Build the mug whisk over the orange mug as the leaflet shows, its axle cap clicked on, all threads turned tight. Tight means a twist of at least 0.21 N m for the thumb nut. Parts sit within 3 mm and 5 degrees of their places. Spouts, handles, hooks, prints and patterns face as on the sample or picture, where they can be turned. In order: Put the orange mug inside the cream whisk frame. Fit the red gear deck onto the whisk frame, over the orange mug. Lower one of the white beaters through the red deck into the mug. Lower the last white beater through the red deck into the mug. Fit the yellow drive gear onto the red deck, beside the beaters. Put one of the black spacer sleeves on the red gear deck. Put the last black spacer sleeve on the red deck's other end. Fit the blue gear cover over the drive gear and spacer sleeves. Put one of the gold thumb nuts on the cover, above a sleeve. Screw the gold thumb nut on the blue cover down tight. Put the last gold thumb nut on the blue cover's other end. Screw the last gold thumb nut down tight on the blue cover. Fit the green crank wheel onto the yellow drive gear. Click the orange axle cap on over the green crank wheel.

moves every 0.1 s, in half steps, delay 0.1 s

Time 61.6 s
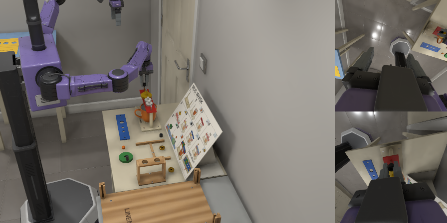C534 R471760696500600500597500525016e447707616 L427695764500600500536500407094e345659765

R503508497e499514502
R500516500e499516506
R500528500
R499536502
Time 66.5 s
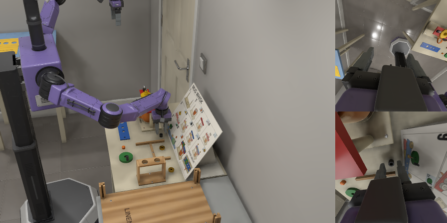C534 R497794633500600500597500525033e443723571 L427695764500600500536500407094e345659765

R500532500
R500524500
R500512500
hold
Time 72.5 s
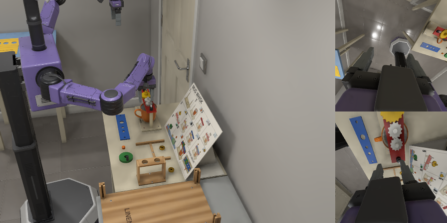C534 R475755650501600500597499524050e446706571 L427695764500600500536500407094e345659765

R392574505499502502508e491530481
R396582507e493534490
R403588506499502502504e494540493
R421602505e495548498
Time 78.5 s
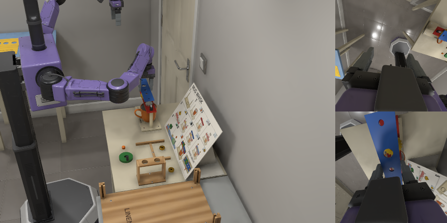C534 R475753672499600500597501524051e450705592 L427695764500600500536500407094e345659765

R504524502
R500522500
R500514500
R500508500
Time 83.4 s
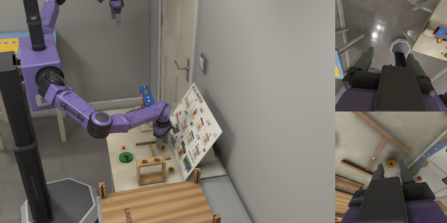C534 R499794607500600500551500586045e435725555 L427695764500600500536500407094e345659765

R500530500
R500530500
R500522500
hold
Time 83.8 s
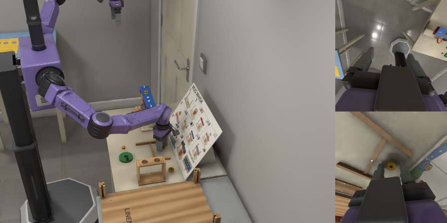C534 R499799607500600500551500586045e435726556 L427695764500600500536500407094e345659765

hold
R500500500500500500467
hold
hold
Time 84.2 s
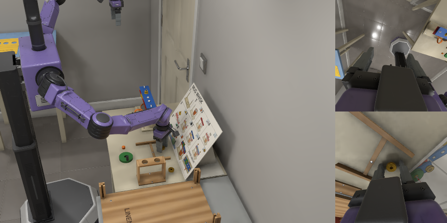C534 R499800607500600500551500586028e435726556 L427695764500600500536500407094e345659765

hold
R499498502
R499488502
R500470500
R500440500
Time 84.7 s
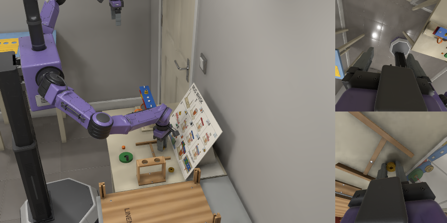C534 R499799608500600500551500586026e435726556 L427695764500600500536500407094e345659765

R498410499e500474487
R498384504e501468487
R496370509502496501500e504464491
R491368529502490501500e514462504
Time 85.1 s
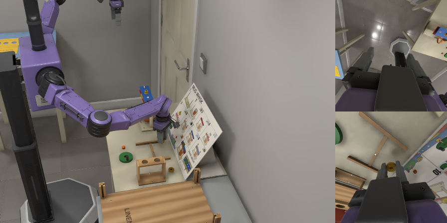C534 R499784608501600500551500586026e435722554 L427695764500600500536500407094e345659765

R482376553499482502500e520466518
R474400585499472502500e531476538
R468424608499464502500e536482552
R463446624500458500500e539490564
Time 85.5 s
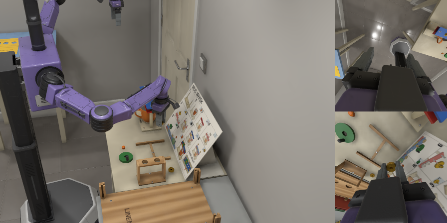C534 R496764617500600500541500591026e437716556 L427695764500600500536500407094e345659765

R460458631500456500500e539492573
R457464632500454500500e538496581
R457466632500454500500e535492586
R457466632500456500500e532492594
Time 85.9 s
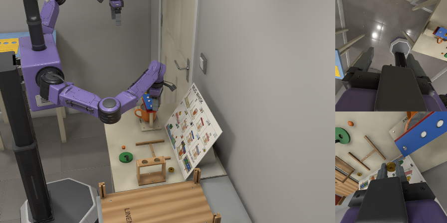C534 R489757639500600500516500599026e444715567 L427695764500600500536500407094e345659765

R459468633500456500500e528488598
R459468633502456501500e522488605
R459468633502454501500e515490610
R457466632503456499500e508488612
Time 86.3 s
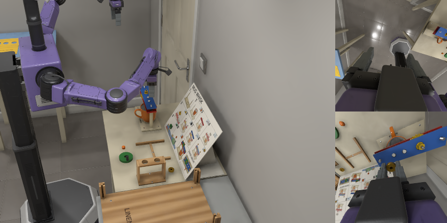C534 R483751661500600499490501600026e449713584 L427695764500600500536500407094e345659765

R457468632501456498500e501488619
R457478632501456498500
R460494627500456500500
R469530602500464500500
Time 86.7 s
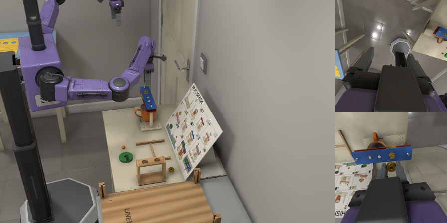C534 R475747684500600499465500594026e449711604 L427695764500600500536500407094e345659765

R478560571503476499500e482538564
R490570537503488499500e486548531
R495558515
R499534502
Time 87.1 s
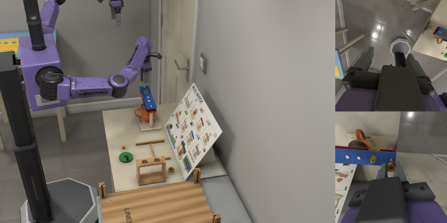C534 R472755696500600500452500588026e446714617 L427695764500600500536500407094e345659765

hold
hold
R500500500
hold
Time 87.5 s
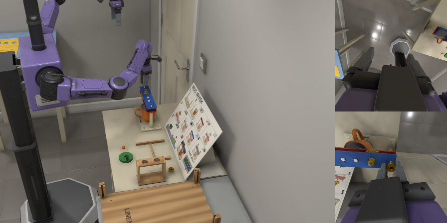C534 R471758696500600500452500588026e446717617 L427695764500600500536500407094e345659765

hold
hold
R501502498
R500506500
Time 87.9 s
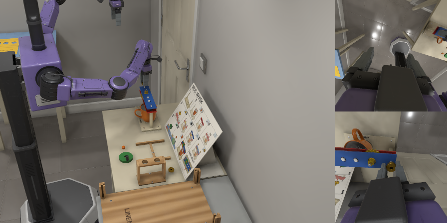C534 R472758696500600500452500588026e446717617 L427695764500600500536500407094e345659765

R500512500
R500514500
R501516498
R501514498500504500500
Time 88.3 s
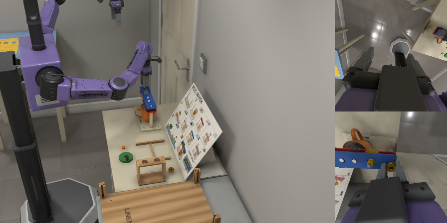C534 R472760696500600500452500588026e446718617 L427695764500600500536500407094e345659765

R500510500500524500500
R500504500500552500500e501498498
R500502500500586500500
R500502500500610500500e504484495
